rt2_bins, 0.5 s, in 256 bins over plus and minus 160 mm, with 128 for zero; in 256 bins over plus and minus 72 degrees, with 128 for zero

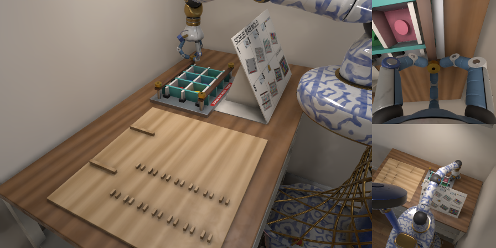R 690 -107 69, 1 1 -100, 81 -59 1, 27, tips 0 -22 132, 19 10 132, -18 11 132. Base. Camera 173 880 522, 40 -71 -59, -88 -48 -2

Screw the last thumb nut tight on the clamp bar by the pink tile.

0 128 128 128 128 129 227 204 128 128 129 129 128 128 128 128 128 128 128 128
